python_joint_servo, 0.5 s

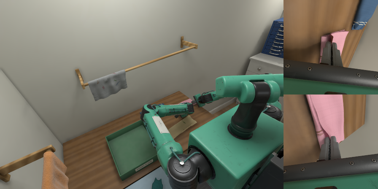R joints 84 65 -114 111 24 -43 -8, 632 -369 812, 71 0 -70, 70 0 71, 2. L joints 84 -8 -114 81 40 -74 19, 624 -168 810, 71 -1 -71, 71 0 71, 2. Torso joints 598. Base. Camera -105 431 1730, 74 -30 -60, -46 -88 -13
right.servo_j([1.460, 1.141, -1.985, 1.937, 0.417, -0.756, -0.133])
right.gripper.move(0.002)
left.servo_j([1.469, -0.147, -1.993, 1.415, 0.699, -1.288, 0.324])
left.gripper.move(0.002)
torso.move(0.598)
base.move(0.000, 0.000, 0.000)

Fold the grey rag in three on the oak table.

right.servo_j([1.470, 1.149, -1.984, 1.942, 0.432, -0.754, -0.147])
right.gripper.move(0.015)
left.servo_j([1.478, -0.140, -1.987, 1.425, 0.707, -1.294, 0.317])
left.gripper.move(0.014)
